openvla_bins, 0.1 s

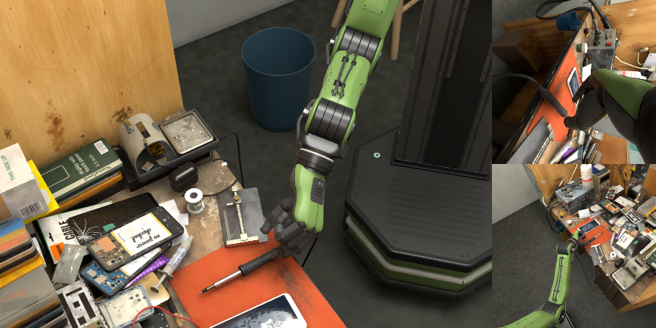R 45 129 1110, -70 60 40, 31 75 -58, 20, tips 15 22 124, 15 72 125, 6 43 74, -10 40 67. Camera 991, -5 -64 -77

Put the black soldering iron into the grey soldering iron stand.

127 133 132 128 128 128 53 128 128 128 128 128 128 128 128 128 128 128 128
